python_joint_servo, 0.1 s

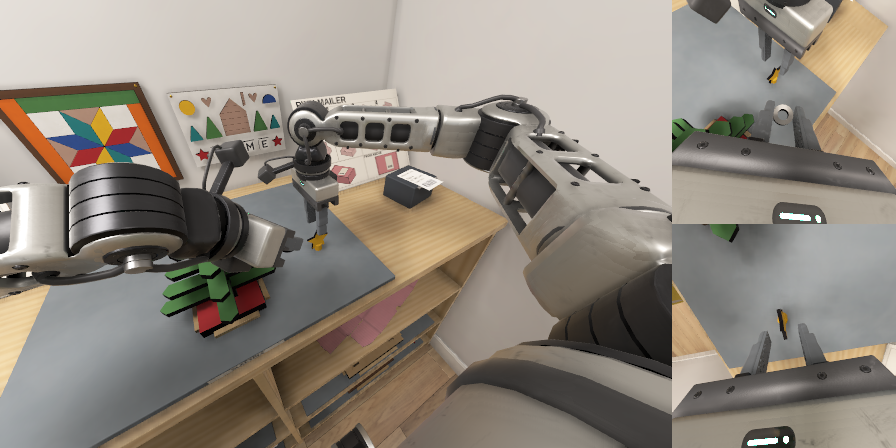R joints 96 45 -93 97 -86 90 -40, 468 -207 89, 0 1 -100, 100 2 0, 39. L joints 92 19 -86 120 -118 60 48, 380 -111 157, 36 -61 -71, -86 -50 0, 27. Torso joints 370. Base. Head -31 39. Camera 113 -44 404, 66 -40 -63, -52 -86 0
right.servo_j([1.668, 0.792, -1.626, 1.687, -1.496, 1.573, -0.693])
right.gripper.move(0.039)
left.servo_j([1.608, 0.339, -1.497, 2.086, -2.057, 1.051, 0.841])
left.gripper.move(0.027)
torso.move(0.370)
base.move(0.000, 0.000, 0.000)
head.move(-0.542, 0.687)

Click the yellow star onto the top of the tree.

right.servo_j([1.669, 0.791, -1.625, 1.687, -1.496, 1.575, -0.692])
left.servo_j([1.673, 0.437, -1.426, 2.080, -1.885, 1.059, 0.717])
left.gripper.move(0.000)
